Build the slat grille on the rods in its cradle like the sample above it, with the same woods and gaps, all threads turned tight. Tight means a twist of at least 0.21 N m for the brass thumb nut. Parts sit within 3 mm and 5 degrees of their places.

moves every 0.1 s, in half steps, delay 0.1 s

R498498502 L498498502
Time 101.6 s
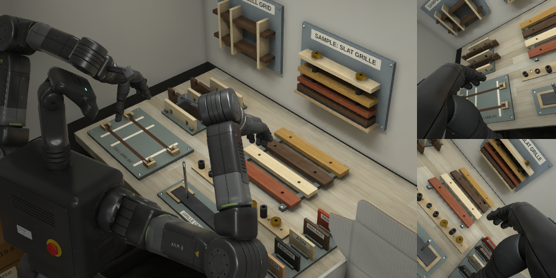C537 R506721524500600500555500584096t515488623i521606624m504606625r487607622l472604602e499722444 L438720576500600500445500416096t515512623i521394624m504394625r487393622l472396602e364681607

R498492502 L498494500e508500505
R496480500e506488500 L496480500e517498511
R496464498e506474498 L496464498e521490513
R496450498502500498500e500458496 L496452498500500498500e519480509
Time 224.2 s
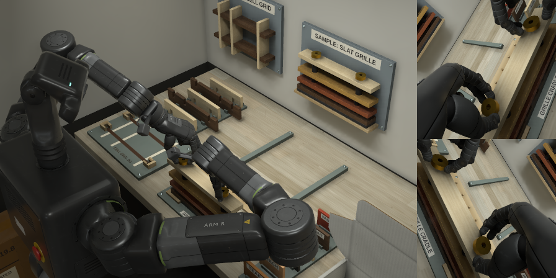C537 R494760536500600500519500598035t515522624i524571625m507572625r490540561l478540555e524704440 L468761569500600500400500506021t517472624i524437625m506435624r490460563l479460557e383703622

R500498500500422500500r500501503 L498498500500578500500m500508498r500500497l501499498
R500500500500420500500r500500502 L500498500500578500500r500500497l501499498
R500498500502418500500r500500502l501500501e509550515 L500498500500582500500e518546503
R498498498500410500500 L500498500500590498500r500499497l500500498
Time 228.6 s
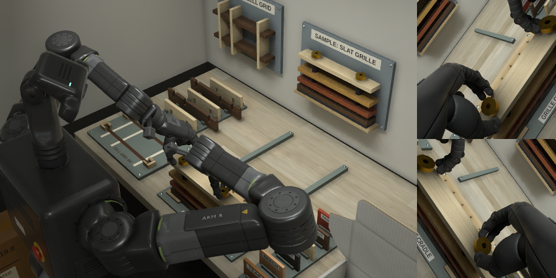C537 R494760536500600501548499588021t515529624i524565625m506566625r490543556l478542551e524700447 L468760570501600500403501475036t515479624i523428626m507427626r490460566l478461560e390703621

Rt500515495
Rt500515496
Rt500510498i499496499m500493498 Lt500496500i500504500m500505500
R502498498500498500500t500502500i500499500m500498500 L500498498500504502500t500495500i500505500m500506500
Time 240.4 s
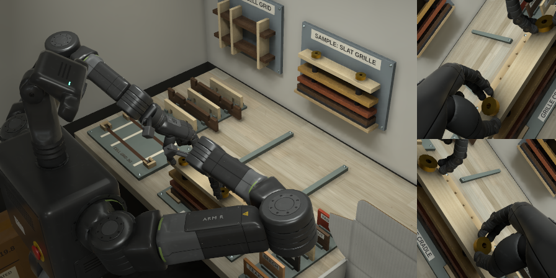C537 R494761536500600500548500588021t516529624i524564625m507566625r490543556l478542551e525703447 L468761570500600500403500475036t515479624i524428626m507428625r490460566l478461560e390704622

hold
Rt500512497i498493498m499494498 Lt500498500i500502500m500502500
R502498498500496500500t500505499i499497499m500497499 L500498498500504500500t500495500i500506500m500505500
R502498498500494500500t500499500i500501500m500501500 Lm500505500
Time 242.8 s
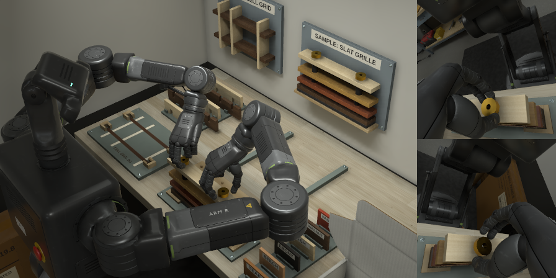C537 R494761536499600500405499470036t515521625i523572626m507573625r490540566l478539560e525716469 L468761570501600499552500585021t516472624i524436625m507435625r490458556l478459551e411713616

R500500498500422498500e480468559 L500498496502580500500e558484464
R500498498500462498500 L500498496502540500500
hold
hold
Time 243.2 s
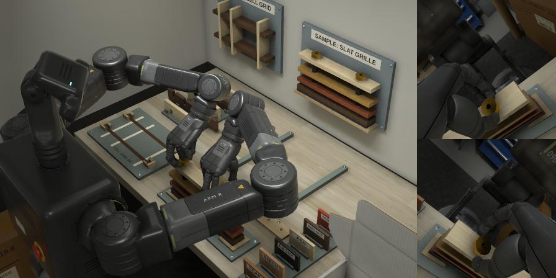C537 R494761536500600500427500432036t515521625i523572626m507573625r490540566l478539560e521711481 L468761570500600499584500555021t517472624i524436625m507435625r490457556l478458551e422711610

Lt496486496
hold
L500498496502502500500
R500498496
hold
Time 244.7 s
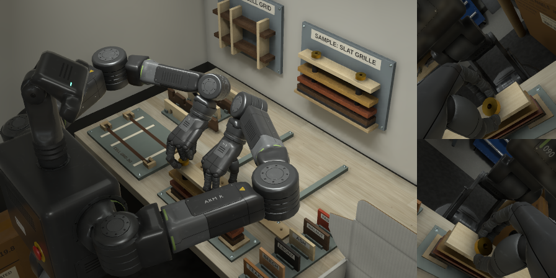C537 R495761536500600500420500440025t515526624i524565625m506567626r490540566l478539559e522712478 L468761569500600500579500561030t516476624i524431626m507431625r490457556l478458551e420711611

R498498498502568500500t502519495i499492498m500493497l501500497 L498498500502430500500r500502504l501502504e452496527
R498498500502588500500t502514496i499493498r500500497l501500497 L498498500500410500500r500503504l500500504
R498498500500600500500t501510498i499494499m500495499r500500497e516498415 L496496500500400498500r500502504l500501504
R498498500500602500500r500500497l500500498 L496498500500398498500l501501504e412492534
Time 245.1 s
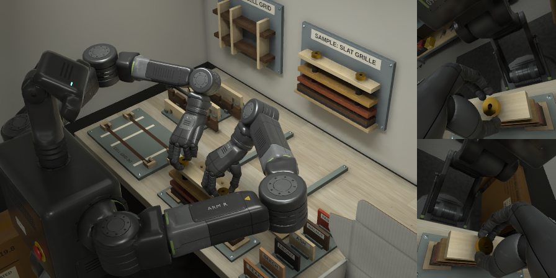C537 R495761536500600500401500488021t515529624i524564625m506567625r490540563l479539556e525712464 L469761569499600500538500593036t516479624i524427626m507428625r490460561l478460556e408711617

R498498500500602500500m499494498r500500497l500500498 L496498502500396498500i500501500
R498498500502602500500t502512497i499494498m499493498r500500497l500500498e500484412 L498498502500398500500r500499501
R500498500502604500500t503510497i499495498m499495498l500501498 L498498500500398500500r500499501l500500501
R500498500502600500500t503512497m500494498r500501498l500501498 L498498498500400498500r500499501e427466507
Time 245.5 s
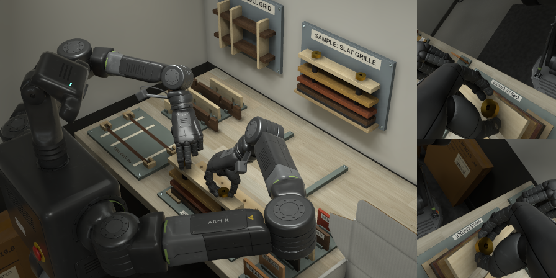C537 R495761536500600500418501557021t514529624i524563625m506567625r490540559l479540554e526708446 L468761570499600501465499594036t516479624i524428626m507428625r490460565l479461559e390708622

R500498498500590500500t503513496i499494498e487452451 L498498498498408498500r500499501e446450498
R500498498500580500500t502514496i499492498m500491497r500501498l500501499 L500496498498418498500
R500498498500576500500t502514496r499501499l500501499 L500498498500424500500
R500500498500572498500r499501499 L498498496500428500500
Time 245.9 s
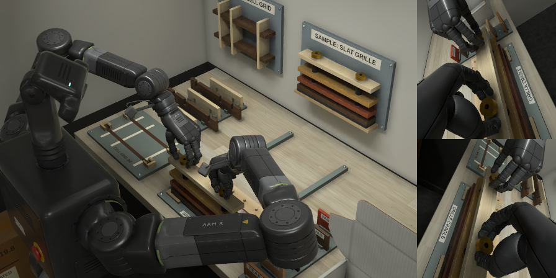C537 R494761536500600500467500595020t515530624i524564625m506568625r490541557l478541552e523699439 L468761570500600500416500555036t516479624i524428626m507428625r491460566l479461560e382698621

R502498498500570498500r500501499l500501499e500496504 L500498496500430500500e502504502
R502500498500574498500e509534515 L500498498500426500500e518536507
R504500498500586498500e516550535 L502500500500414500500e540552507
R506498498500584498500 L504496498500416498500
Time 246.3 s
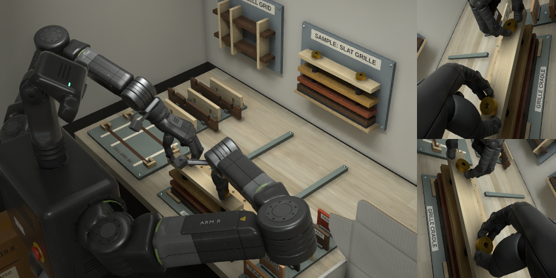C537 R494761536500600500519500598020t516531624i525564625m506567625r490542556l478542551e524703442 L467761569499600500400499506036t516479624i524428626m507428625r491459566l479461560e385703622

R506498498500554498500 L504496498500446498500
hold
Rt500512496i498491497r499501500
hold
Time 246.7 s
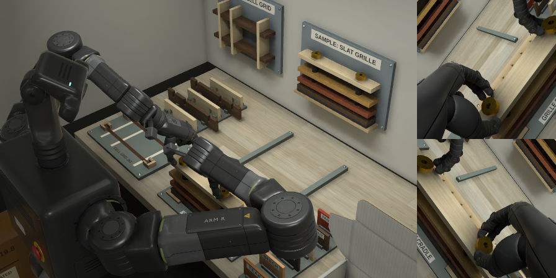C537 R494761536500600501548499588020t517530624i525564625m506567625r490542556l478542551e525704447 L468761570500600500403500474036t516479624i524428626m507428625r491459566l479461560e391703621

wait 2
Rt500514496
L500500496
hold
L500498496
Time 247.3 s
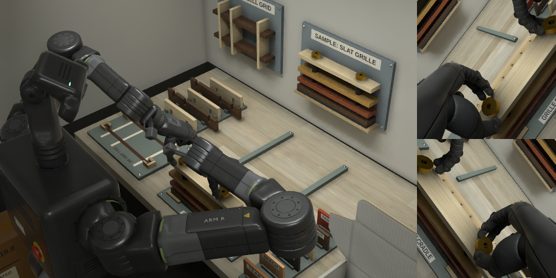C537 R494761536500600501548499588020t517530624i525564625m506566625r490543556l478542551e525704447 L468761570500600500403500474036t516479624i524428626m507428625r491459566l479461560e391703621

hold
Rt499513497i498492498m500493497 Lt499499500i500502500m499501500
Rt500506499i499497499m500497499 L500498498500502500500t499495500i500506500m499505500
R506498496498498500500t500499500i500501500m500501500 L500498498500504500500m500505500
R506498496498496500500 L500498498500504500500t500496500i500506500m500505500
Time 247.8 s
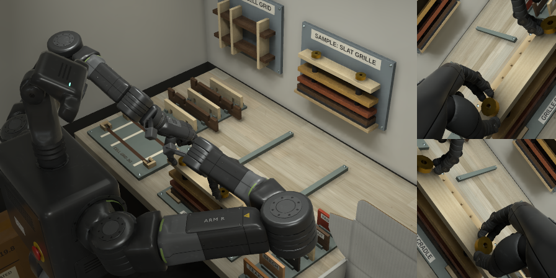C537 R494761536500600500548500588022t517529624i525565625m507567625r490543556l478542551e525704447 L468761569500600500403500476028t515475624i524433626m506432625r491459566l479461560e390703621

R504498496498496500500t500498500i500501500m500501500 L500498498500504500500t500496500m500505500
R502498496500494500500t499498500i500502500m500502500 L500498498500508500500t500499500
R502498498500492500500t499497500i500503500m500504500 L500498498500512500500t501495499i500503499m500502499l500500499
R500498498500480498500t498494500i499506500m500504500r500499502l500498503 L498500498500522500500t501488497i499506498m500504498r499500497l500500498
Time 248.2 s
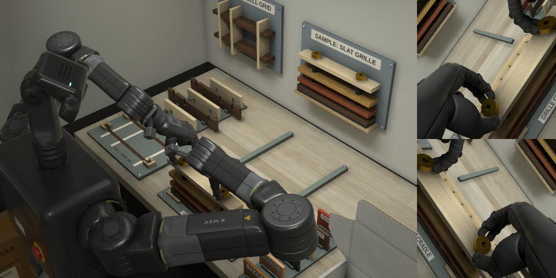C537 R495761536500600500544500590028t517526624i525568626m507570625r490543556l478542551e525704445 L468761569500600500402500481024t515475624i524436626m506435626r491459566l479461560e389704622

R500498500500464498500t498495500r500498506 L498500498500538500500t501482495i499508497m500506497l501500497
R498500498500444500500t499497500r500499504l501498506e496498466 L498498498500556500500r500500497e464496502
R498500498500428502500l501499503 L498498498500570500500t501483495i499509497m500507497r500500497l501499497
R500498498500420500500r500500502 L500498500500578500500i499508498m500508497
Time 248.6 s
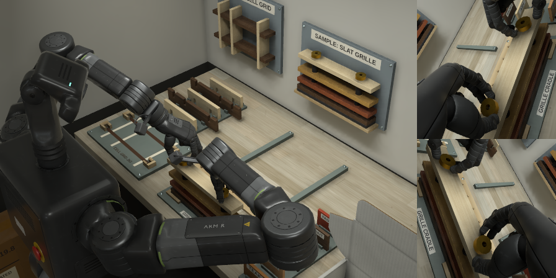C537 R494761536500600500509500600036t515521624i524573626m507572625r490541561l478539556e524704439 L468761569499600500402499517022t515473624i524437625m506435625r490460562l479461556e383704622

R502498498500420500500i500499500l500500502 L500498500500582500500r500500497l500500498
R500498500500420500500r500500502l500500503e506530506 L500498500500580498500r500499497l500500498e504508500
R500498500500416500500r500500502l500500502e508550525 L500498500500584498500
R498498500500410500500r500500502l501500502 L500498500500588500500r500499497l500499498
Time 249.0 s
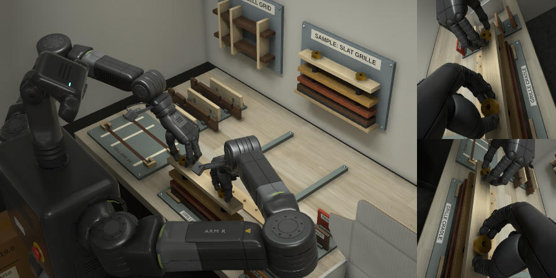C537 R495761536500600499453501588036t515521624i524572626m507572625r490541563l478539558e525710440 L468761569500600500427500568022t516473624i524436625m506436625r490459559l479460553e384706623

R500500498500406500500r500500502 L500498498500594500500
R500500500500400500500 L500498498500600500500
R498498500502396500500r500499501 L500498498500604500500m500507498r500499499l500499499
R498498498502396500500 L500498496500606502500e592510476
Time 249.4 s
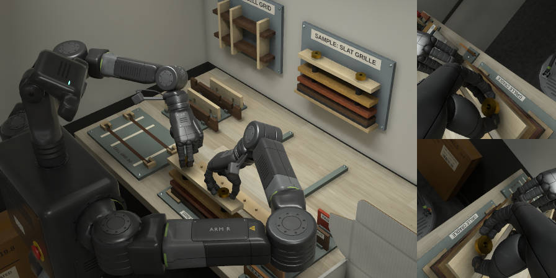C537 R495761536500600500411500546036t515521624i524572626m507572625r490541565l479539560e526716450 L468761570500600500478500598022t516473624i524436625m506436625r490458557l478460552e392711622

R498498498500396500500e494500594 L498498496502604502500
R498498498498398500500e488484593 L498498496502604500500
R500496498500396498500 L498498496502604500500
R498496498500396498500e477470583 L500498496502604500500t498483495i498509497r499499499e579496457
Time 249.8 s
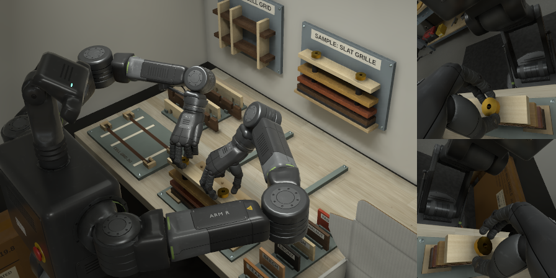C537 R495761536500600500406500465036t515521624i524572626m507572625r490540566l479539560e524716473 L468761570501600499557500582022t517473624i524436625m507436625r490458556l478459551e414713615

R498498498500416500500e478456565 L500498496502586502500e561484462
R500498498498456498500 L500498496502548500500
hold
hold
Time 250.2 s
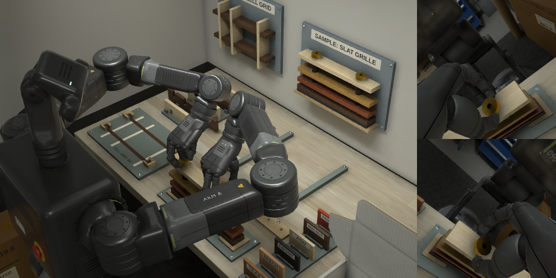C537 R494761536500600499427500432036t515521624i524572626m507572625r490540566l479539560e521710481 L468761569500600499584500554021t516472624i524436625m507436625r490457556l478459551e422711610

hold
R500498496502502500500t500505500i500494500m500495500 L500498498504498500500t499491498i499506499m500503499
R500498496502504500500 L498498498504496500500t500499500i500501500m500501500
R500498496500504500500i500494500m500495500 L498498498502496500500t500501500i500499500m500499500
R498498498500506500500t500504500i500496500m500495500 L500498498502496500500t500501500i500499500m500499500
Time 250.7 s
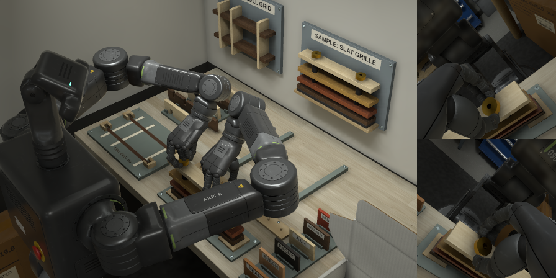C537 R495761536500600500426500433027t515525624i524567626m507568625r490540566l479539560e521711480 L468761569500600500583500556024t516474624i524435626m507436626r490457556l478459551e422711610

R498498500500510500500m500498500 L500498498502494500500t500502500i500498500m500498500
R498498500500514500500t499500500 L498498498502488500500t500502500i500497500m500497500
R498500500500528500500t500506498i499496498m499496498l500500499 L496498500500474500500t499505500i499494500m500493500r500501502l500501502
R498500500500544500500t501512497i499493498m499492497r500500497l500500497e510498469 L496498500500458500500t499503500r500502506l500501503e469498518
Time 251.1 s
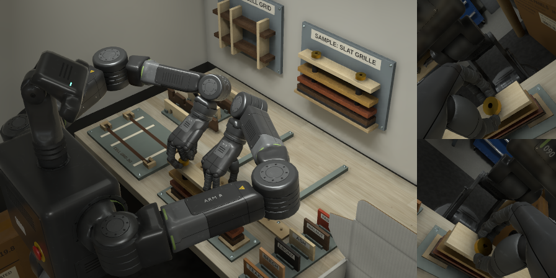C537 R495761536500600500422500438024t515526625i524564626m507567626r490540566l479539560e522711480 L469761569500600500580500560028t516475624i524432626m507433626r490457556l478459551e421711610

R500498500502570500500t502514496i499493498 L498498500500432500500r500501504l501503504
R498498498502590498500t502511498i499494499r500500497l501500497 L498498500500410500500r501503504l501501505e436498534
R498498498500600500500t501512497i499494498r500500497l501501498e516496415 L498498500500398500500r501502504
R498498498500602500500t501513496i499493498m500492497l501501498 L496498500500396498500l500499503
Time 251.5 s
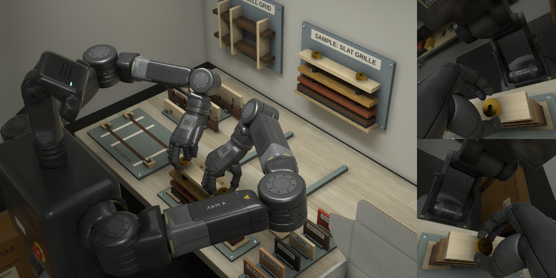C537 R495761536501600500401501488022t515528624i524563625m506566625r490540562l479539556e525710464 L469761569500600500538500593036t515478624i523427626m507427626r490460562l478461557e408711617

R500498498502602500500t501515496i498492498m500491497r500500497l500500498 L496498500500398498500r500500502l500500502
R500498498502602500500t502515496l500500498e500482410 L498498500500398500500r499500502e412482522
R500498498500604500500r500501497l500500498 L500498500500396500500r499499501
R500498498500602500500i499492497l500501498 L498498498500398498500r500499501e429460505
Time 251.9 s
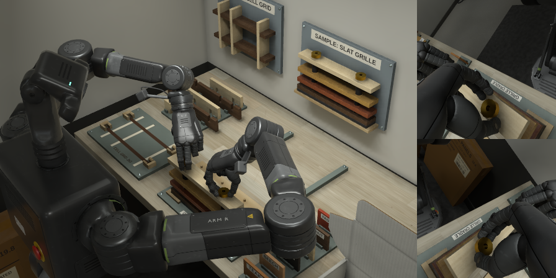C537 R494761536500600499418500557021t515528624i524563626m506567625r490540559l479540554e525707447 L468761570499600501466499594036t515478624i523427626m507427626r490461565l478461559e390707622

R500498498502592498500e485448449 L498498496498408498500r500499501
R500498496502578498500 L498496496498420498500
R502498496500574498500t501514496r500501499l500501499 L500496498500426500500
R502500496500572500500 L500498498500428500500
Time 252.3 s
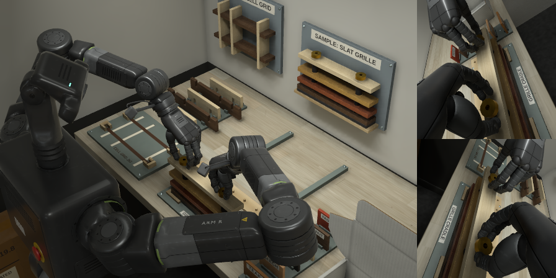C537 R494761536500600500468500595021t516529624i524563625m506567626r490541557l478541552e523697439 L468761569500600500417500555036t515478624i523427626m507427626r490460566l478461559e382699621

R502498496500570498500e500494502 L500498498500428500500e504498498
R502500496500574498500m500490496r500501499e509530515 L500498496500424500500e516532507
R504500498498586498500e516546535 L502500498500414500500e542546507
R504498496500584498500 L504498498500416500500
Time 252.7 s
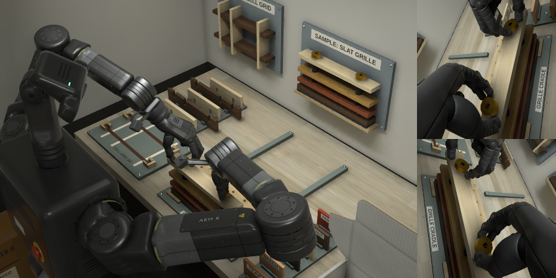C537 R494761536499600500519500598021t516529624i524563625m506567625r490542556l478542551e524701443 L468761569500600500400500506036t515478624i523427626m507427626r490460566l478461559e386702622

R504498496500552498500 L504496498500448498500
hold
L498498498
hold
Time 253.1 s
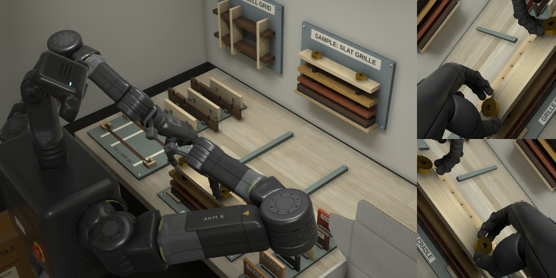C537 R494761536499600501548500588021t517529624i524563625m507566625r490542556l478542551e525702447 L468761569501600500403500474036t515478624i523427626m507427626r490460566l478461559e391703621

Rt500509498i499494499m500494498 Lt500497500i500506499m500505499
Rt500502500i500499500m500499500 Lt500496500i500507499
R504498496498496498500t500499500i500501500m500501500 L500498496500504500500t500496500i500506500m500505500
Rt500499500i500501500m500501500 L500498496500506500500t499496500i500504500m500504500
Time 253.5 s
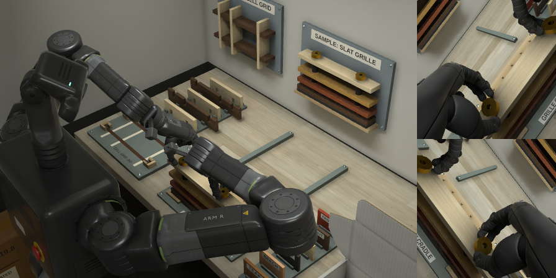C537 R494761536499600500548500588023t517528624i525564626m507567626r490542556l478542551e525701447 L468761569500600500403500475028t516475624i523433625m507432625r490460566l478461559e391703621

R502498496500494498500t499498500i500502500m500502500 L498498498500506500500t499497500i500503500m500504500
R502498496500492498500t500498500i499502500m500502500 L498498500500510500500t500496500m500501500
R500498496500486498500t499495500i499507500m500504500r500499502l500499501 L498498500500518500500t500496499i500502499m499502499
R500498498500472498500i499507499r500497503l500500503 L498498498500530500500t501490497i499505498m499505498r500500497l501500498
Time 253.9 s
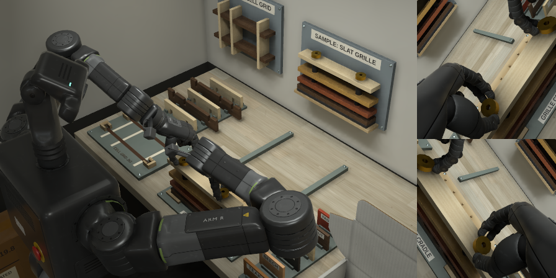C537 R495761536500600500544500590028t517526624i525568626m507570626r490542556l478542551e525702445 L468761569500600500402500481024t515473624i524435625m507434625r490460566l478461559e388703622

R498500500500454500500t499497500i499505499r500499506l500499504e496502472 L498500498500546500500t501484495i499508498m499508497
R498500500498438500500i499501500r500499504l501497504 L498498500500562500500r500500497l501499497e466500502
R500498498500428500500t499499500i500499500r500500503l501498505 L500498500500572500500t500485496m500508497r500500497
R500498498500424500500r500500502 L500498500500576500500l501500498
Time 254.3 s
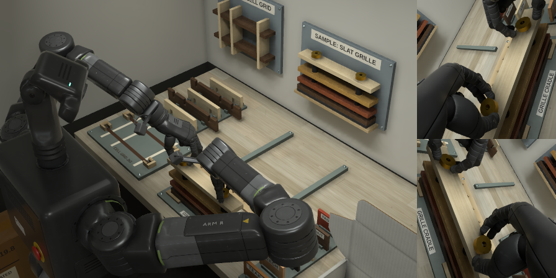C537 R494761536500600499509501600036t516522624i524574625m507572626r490540562l478539556e524702439 L468761569500600500401500517021t517471624i524437625m506435625r490460563l479460556e382704622

R502498498500422500500r500500502 L500498500500578500500t499485496i499507498r500500497l500500498
R500498500502422500500r500500502l500500501e507540511 L500498500500578500500m500507498l500500498e514536503
R500498500500414500500r500500502l500500501e510558527 L500498500500584500500r500499497l500500498e530554504
R498500498500406500500r500500502 L500500500500592500500
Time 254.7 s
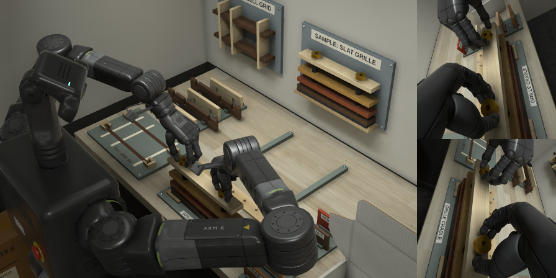C537 R495761536500600500455500589036t515521624i524573625m507572626r490540564l478539559e525710441 L468761569499600500425499566021t516472624i524437625m506435625r490460560l479460554e385711623

R500498500500400500500 L500500498500598500500r500499498l500499498
R498498500500398500500 L500498498500602500500
R498498500500396500500e500512588 L500498498500604500500e588514480
R498498498500396500500 L500500496500606500500t498485496m500506498r500499499l500499499
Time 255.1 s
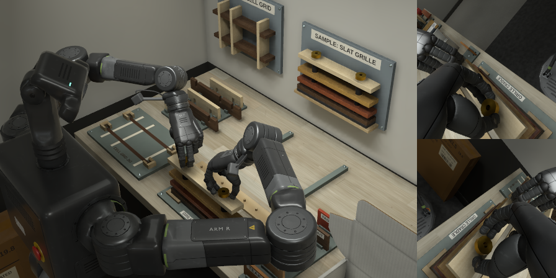C537 R495761536500600500408500539036t515521624i524573625m507572626r490540566l478539559e526716456 L468761570500600500485500599021t517472624i524438625m506436625r490459557l478459552e399716621

R500498498500398500500e490494594 L498500496500606500500e592496466
R498498498500396500500e484488593 L498500494502606500500e589488462
R500498498500396500500 L500498496502604500500t497486496i499505499r499499499
R500500496500400498500e477476579 L500498494502600500500m500505498e577476457
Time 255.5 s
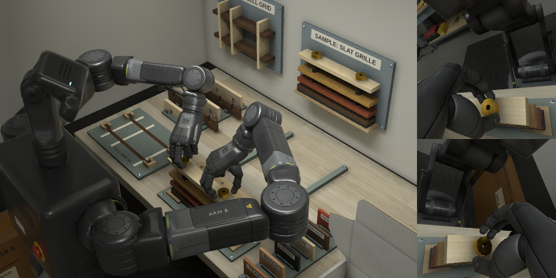C537 R494761536499600500406500466036t515521624i524573625m507572626r490540566l478539559e523715474 L468761570500600499555500583021t517472624i524437625m506436625r490458556l478458551e416715614

R500500496500430498500e483468553 L502498494502572500500e552470467
R500496496500470498500 Lt496487496i499506498
R498498496500494500500 L500498494502508500500
L500498494
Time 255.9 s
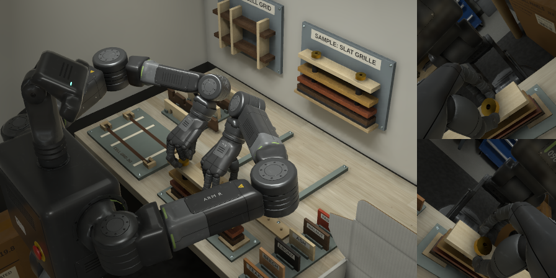C537 R495761536500600500427500432036t515521624i524573625m507572626r490540566l478539559e521711481 L468761570500600499584500555021t517472624i524437625m506435625r490457556l478458551e422712610

Rt500501500i500499500m499498500 Lt496489497i499505498m500505498
R500500496500502500500t500505500i500496500m499494500 Lt499496499i500502499m500502499
R500500496500504500500i500496500 L500498494504498500500t500501500i500499500m500499500
R500498496500506500500t500504500i500496500m500494500 L500498494504496500500t500501500
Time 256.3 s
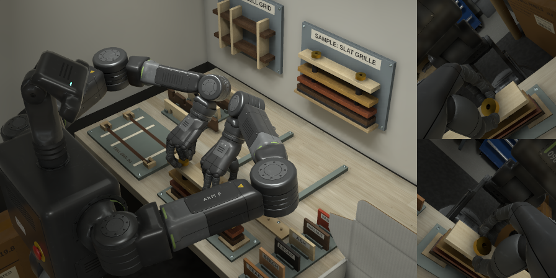C537 R494761536500600500427500432033t515523624i524571625m506570626r490540566l478539560e521711481 L468761570500600499584501555021t517472624i524436625m506435625r490457556l478458551e422712610

R500498498500506500500t500504500i500496500m500496500 L500498496502494500500t499502500i500498500m500498500
R500498498500508500500t500499500i500496500m500499499 L500498498502494500500t499502500i500498500m500498500
R498498498500512500500t500501500i499500500m500498499 L498498498502490500500t499504500i500495500m500495500r500500501
R498498498500524498500t501508498i499498499m500494498r500500499l501500499 L498498498502478500500t499505500i499493500m500495500r500502503l500500503
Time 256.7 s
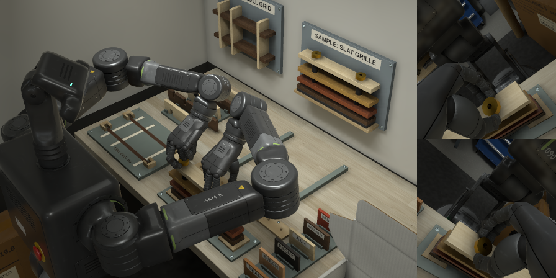C537 R495761536500600500423499436025t515525625i524565625m506566626r490540566l478539560e522711480 L468761569500600500581500558027t517475624i524433625m506432625r490457556l478458551e421712610

R498498498500540498500t501515496i499496498m500491497r500500497l501500497 L498498500500462500500t499503500i499495500r500502506l501502505
R500498500502564500500t501517495i499494498m500490496e513498451 L498498500500438500500r500501504l501503504e456498525
R500498498502586500500t501511497i500497499m500492497r500500497l501500497 L498498500500414500500t499500500l501502504
R498498498500598500500r500500497l501500498 L498498500500400500500r500500502l500501504e421496537
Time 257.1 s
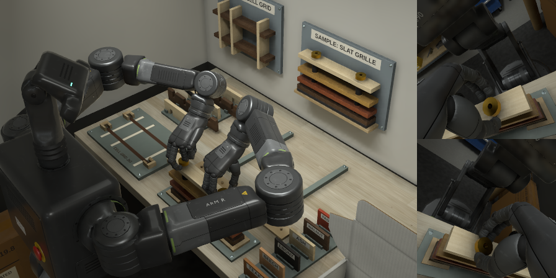C537 R495761536500600500406500467021t515529624i523564624m506566625r490540563l479539557e524711470 L469761569500600500557500582036t516479624i523428625m506428625r490459561l479461556e413712615

R498498498500602500500i500498500l500500498e512492409 L496500500500396498500l500500503
R500498500502604500500t501512497i499497500m499491497r500500497l500500498 L498498500500396498500r500500502
R500498498502602498500t501513496i499496499m499490496l500500498 L498496500500398498500r500500502
R500498498500602500500t501514496i499495499m499489496r500501497l500501498e496476416 L498498498500398500500r500500502e419476517
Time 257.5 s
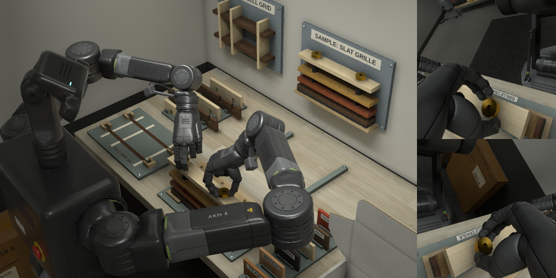C537 R495761536500600500408500538021t515529624i523564625m506566625r491540560l479539554e526709451 L468761569500600501486499599036t515479624i523428625m506428625r490459564l478461559e395710621

R500498498500602500500l500501498 L498498498500398500500r500500502
R500498498502594500500r499501498e486452445 L498498498500406498500e444456502
R500498498502582498500 L500496498498418498500
R500498496500574498500r499501499l500501499e485446481 L500496498498426498500e478454493
